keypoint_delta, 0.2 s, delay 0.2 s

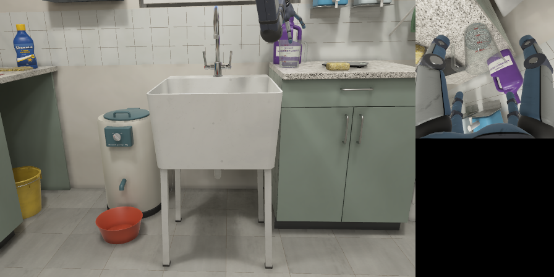R 400 5 1811, 24 80 55, -6 -55 83, 150, tips 0 -86 147, 86 0 147, 0 86 146, -86 0 147. Base. Camera 1097, -1 30 95, 100 2 0

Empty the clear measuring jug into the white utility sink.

R500500500499500501499499501t500501500i500500500m500500500r500500500 B501487514
